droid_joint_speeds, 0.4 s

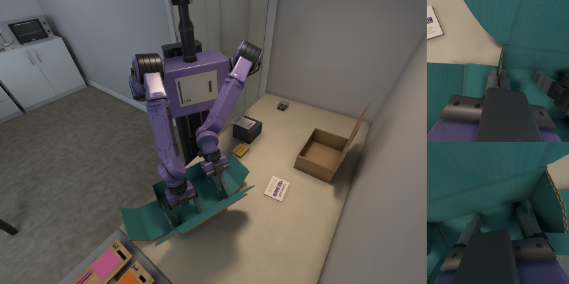R joints 131 -10 -3 96 32 -25 -17, 572 -210 18, 26 3 -97, 12 -99 0, 80. L joints 126 -14 41 87 -63 -51 111, 541 -56 58, 48 5 -88, 12 -99 1, 7. Torso joints 689. Base. Camera 976 -211 725, -70 22 -68, 35 93 -6

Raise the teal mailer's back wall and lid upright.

[-0.04, 0.01, 0.00, -0.03, 0.00, 0.02, -0.02, 0.14, -0.03, -0.06, 0.05, 0.04, -0.17, -0.17, 0.47, 1.00, -0.001, 0.000, 0.000, 0.000]
